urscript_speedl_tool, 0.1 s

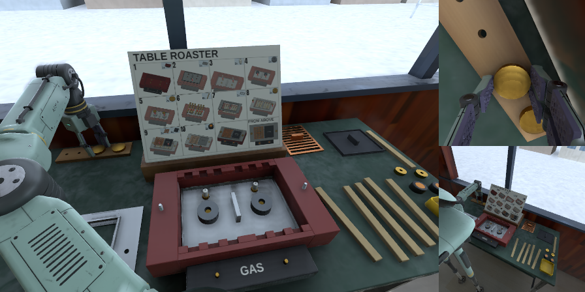R -431 445 513, 0 100 0, 34 0 94, 44. Base. Camera 478, 0 65 76, 100 0 0

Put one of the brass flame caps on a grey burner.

speedl(in_tool([-0.002, 0.003, -0.110, 0.00, 0.00, 0.00]), a=5)
rq_move(187)
set_base([0.000, 0.000, 0.00])
